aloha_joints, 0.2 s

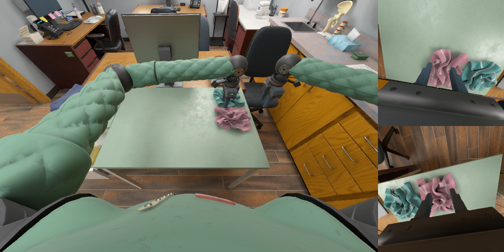R joints 78 73 -86 118 83 -85 -44, 650 -426 1012, 1 0 -100, -100 0 -1, 44. L joints 77 10 -86 100 77 -95 -1, 651 -208 1007, 0 1 -100, 100 -1 0, 44. Torso joints 762. Base. Head 0 54. Camera 137 -10 1510, 58 0 -82, 0 -100 -1
[1.345, 0.166, -1.494, 1.740, 1.345, -1.652, -0.021, 0.40, 1.367, 1.266, -1.502, 2.061, 1.441, -1.484, -0.768, 0.40, 0.762, 0.000, 0.000, 0.000, -0.002, 0.949]

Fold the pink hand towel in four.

[1.345, 0.167, -1.493, 1.740, 1.345, -1.651, -0.021, 0.40, 1.367, 1.265, -1.502, 2.060, 1.441, -1.485, -0.768, 0.40, 0.762, 0.000, -0.009, 0.000, -0.002, 0.949]
